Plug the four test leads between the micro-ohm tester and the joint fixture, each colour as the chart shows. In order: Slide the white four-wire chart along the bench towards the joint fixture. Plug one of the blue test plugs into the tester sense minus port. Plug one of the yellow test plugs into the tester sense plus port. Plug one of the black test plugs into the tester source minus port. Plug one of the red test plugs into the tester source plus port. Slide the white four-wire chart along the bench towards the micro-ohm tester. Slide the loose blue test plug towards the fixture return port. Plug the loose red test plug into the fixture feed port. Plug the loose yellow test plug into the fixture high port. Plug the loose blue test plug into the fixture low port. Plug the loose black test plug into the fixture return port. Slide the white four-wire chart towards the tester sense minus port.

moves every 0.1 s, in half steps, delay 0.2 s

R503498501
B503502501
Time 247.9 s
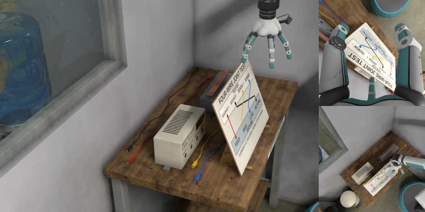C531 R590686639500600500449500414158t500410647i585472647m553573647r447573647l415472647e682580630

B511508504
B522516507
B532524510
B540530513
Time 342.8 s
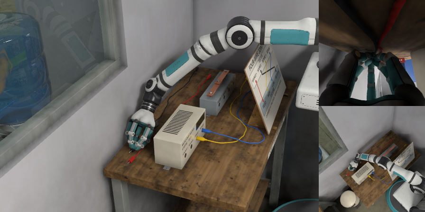C531 R462766611462569438514438423005t500487646i513504645m503508644r493506644l496496642e567661635

R504482500
R504472500r517482482
R504466500t500513493i480498488m493487490r513488489l511506492
R502460499t500498501i499492501m504503503r501504502l492500504
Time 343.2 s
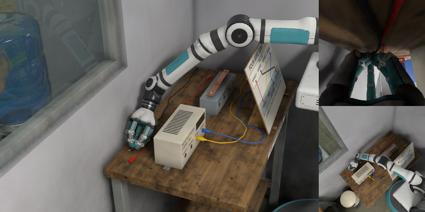C531 R462764611462569439514438422004t500487646i513504645m502506644r492506644l496496642e567660635

R503458501t500503499i493494498m501498500r505500499l498502501
R503460501t500511494i482498491m495489493r511490491l509505494
R503472501t500519488i473503481m488482484r517481482l519508485
R503480501t500517489i473503482m489483485r516482483l517507487
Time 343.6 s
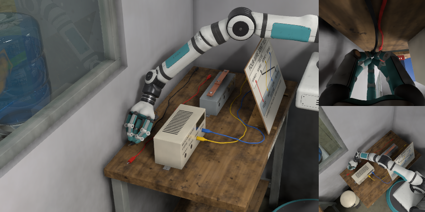C531 R463756611462569439514439422008t500485647i515501647m504507645r491509647l493496644e567653635

Rt500515490i475502483m490485487r514484485l515507488
Ri475502484
Rt500516490i474502483m489485487r514483485l515507488
Ri473502482m489484486r515482484l516507488
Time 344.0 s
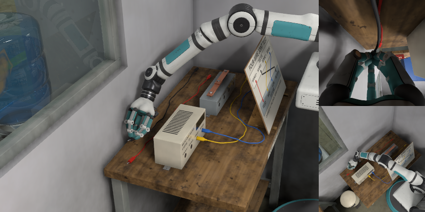C531 R463753611462569439514439422003t500487646i514502646m503505643r492507645l496497642e568649635

R504494499t500517489i472503481m489483485r516482483l517508487
R506480500
R511464500499500503500
R515448500500500504500i473502481m489484485
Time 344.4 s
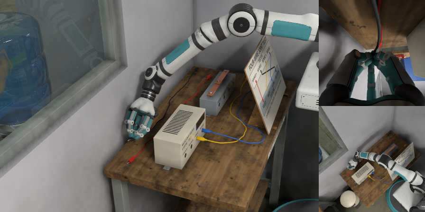C531 R463752611462569438514438422003t500487646i514502646m503505643r492507645l496497642e568649635

R521436498500498506500
R533426496500500506500r515483484
R549422494501500504500
R568432488
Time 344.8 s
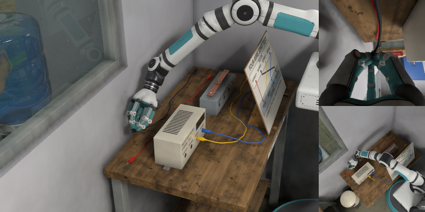C531 R466741611459568438516439422003t500487646i514502646m503505643r492507645l496497642e571638635

R582452485499500498500
R592476483494504496500
R598492481491508495500
R594500483487518494500
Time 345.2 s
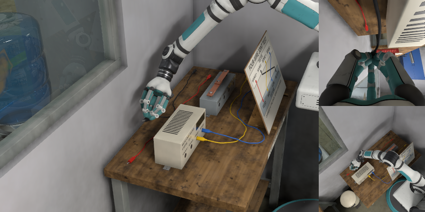C531 R481728608458567439516439422003t500487646i514502646m503505643r492507645l496497642e580618633

R585502482484526498500
R576504481487530499500
R570504481491530499500
R566502483493532498500
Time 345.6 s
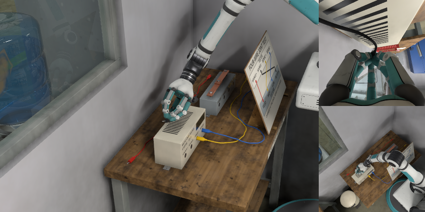C531 R500729603450562440502431427003t500487646i514502646m503505643r492507645l496497642e588607631

R564500482497532499500
R559500481503532501500
R555500481506530500500
R552502484510528498500
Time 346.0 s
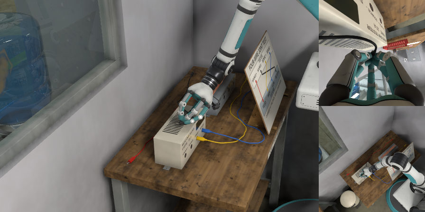C531 R515729598435561454483429431003t500487646i514502646m503505643r492507645l496497642e596598624

R548504486513526499500
R542508486514524499500
R536510488516524496500
R532512489517524495500
